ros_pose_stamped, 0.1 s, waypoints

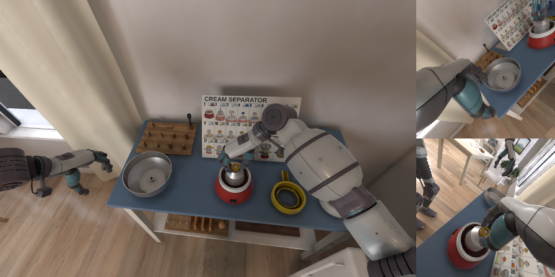R 547 -324 164, 0 3 -100, 4 100 3, 27, tips 21 34 153, 34 81 155, 9 82 155. L 520 169 220, 0 0 -100, -87 50 0, 76, tips 21 -9 153, 34 -106 154, 9 -106 154. Base. Camera 147 -222 810, 65 -1 -76, -8 -99 -6
right_pose: {position: {x: 0.5471, y: -0.3236, z: 0.1645}, orientation: {x: -0.022, y: -1.000, z: -0.017, w: 0.002}}
right_gripper: {position: 0.0268}
right_thumb: {thumb_x: 0.0213, thumb_y: 0.0342, thumb_z: 0.1532}
right_index: {index_x: 0.0339, index_y: 0.0811, index_z: 0.1547}
right_middle: {middle_x: 0.0091, middle_y: 0.0816, middle_z: 0.1549}
left_pose: {position: {x: 0.5205, y: 0.1693, z: 0.2203}, orientation: {x: -0.502, y: 0.865, z: 0.000, w: 0.001}}
left_gripper: {position: 0.0762}
left_thumb: {thumb_x: 0.0210, thumb_y: -0.0094, thumb_z: 0.1533}
left_index: {index_x: 0.0342, index_y: -0.1058, index_z: 0.1545}
left_middle: {middle_x: 0.0093, middle_y: -0.1063, middle_z: 0.1544}
base: {forward: 0.0000, left: 0.0000, turn_left: 0.000}

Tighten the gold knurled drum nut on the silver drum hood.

right_pose: {position: {x: 0.5464, y: -0.3239, z: 0.1650}, orientation: {x: -0.046, y: -0.999, z: -0.018, w: 0.000}}
right_gripper: {position: 0.0230}
right_thumb: {thumb_x: 0.0223, thumb_y: 0.0384, thumb_z: 0.1522}
right_index: {index_x: 0.0339, index_y: 0.0793, index_z: 0.1546}
right_middle: {middle_x: 0.0091, middle_y: 0.0806, middle_z: 0.1548}
left_pose: {position: {x: 0.5206, y: 0.1691, z: 0.2203}, orientation: {x: -0.508, y: 0.861, z: 0.000, w: 0.003}}
left_gripper: {position: 0.0770}
left_thumb: {thumb_x: 0.0211, thumb_y: -0.0092, thumb_z: 0.1533}
left_index: {index_x: 0.0342, index_y: -0.1060, index_z: 0.1545}
left_middle: {middle_x: 0.0093, middle_y: -0.1064, middle_z: 0.1544}
base: {forward: 0.0003, left: 0.0005, turn_left: 0.000}
